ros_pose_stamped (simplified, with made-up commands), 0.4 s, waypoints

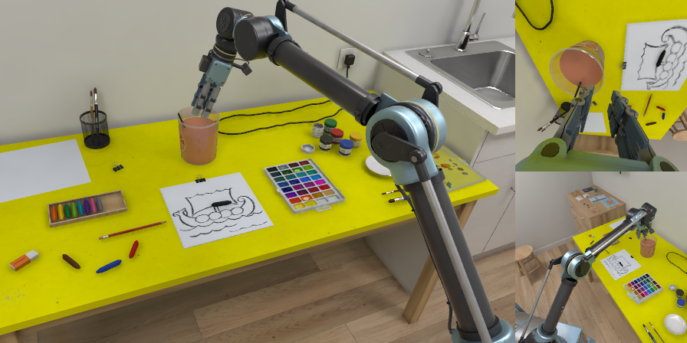R 668 838 222, -15 31 -94, -87 -48 -1, 35. Camera -344 322 861, 76 25 -61, 36 -93 8
pose: {position: {x: 0.6684, y: 0.8376, z: 0.2217}, orientation: {x: -0.849, y: 0.499, z: 0.147, w: 0.095}}
gripper: {position: 0.0346}

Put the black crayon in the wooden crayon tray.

pose: {position: {x: 0.6024, y: 0.7707, z: 0.1873}, orientation: {x: -0.879, y: 0.468, z: 0.079, w: 0.047}}
gripper: {position: 0.0414}
